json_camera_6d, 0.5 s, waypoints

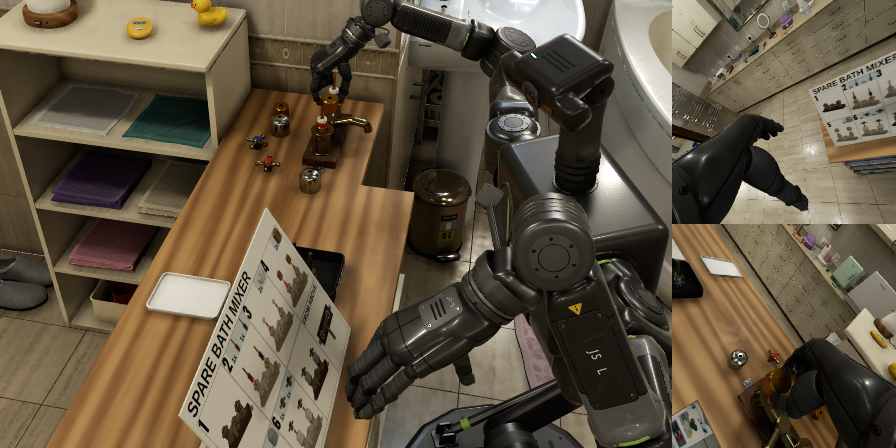R -15 -280 1681, -2 77 63, -96 17 -24, 20, tips 15 23 124, 15 70 125, 7 45 63, -10 42 56, -22 42 51. L 79 164 783, -2 77 64, 99 -9 14, 96, tips 15 12 123, 21 -106 124, 4 -106 125, -13 -107 122, -28 -104 102. Base. Camera 1838, 2 -77 -64
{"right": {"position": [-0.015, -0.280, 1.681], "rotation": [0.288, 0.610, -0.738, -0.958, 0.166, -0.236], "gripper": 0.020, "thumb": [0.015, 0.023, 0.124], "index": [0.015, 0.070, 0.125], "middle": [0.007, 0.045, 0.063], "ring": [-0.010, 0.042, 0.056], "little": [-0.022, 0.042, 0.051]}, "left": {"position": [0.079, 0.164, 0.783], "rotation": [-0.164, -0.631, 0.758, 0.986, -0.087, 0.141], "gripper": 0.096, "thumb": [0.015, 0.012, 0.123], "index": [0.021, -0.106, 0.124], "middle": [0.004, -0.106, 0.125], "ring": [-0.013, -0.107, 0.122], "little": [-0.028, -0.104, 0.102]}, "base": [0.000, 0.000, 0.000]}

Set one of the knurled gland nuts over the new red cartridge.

{"right": {"position": [-0.032, -0.298, 1.711], "rotation": [0.398, 0.589, -0.703, -0.917, 0.242, -0.317], "gripper": 0.005, "thumb": [0.017, 0.045, 0.118], "index": [0.018, 0.049, 0.119], "middle": [0.007, 0.045, 0.063], "ring": [-0.010, 0.042, 0.056], "little": [-0.021, 0.041, 0.051]}, "left": {"position": [0.078, 0.165, 0.783], "rotation": [-0.164, -0.631, 0.758, 0.986, -0.087, 0.141], "gripper": 0.096, "thumb": [0.015, 0.012, 0.123], "index": [0.021, -0.106, 0.124], "middle": [0.004, -0.106, 0.125], "ring": [-0.013, -0.107, 0.122], "little": [-0.028, -0.104, 0.102]}, "base": [0.000, 0.000, 0.000]}
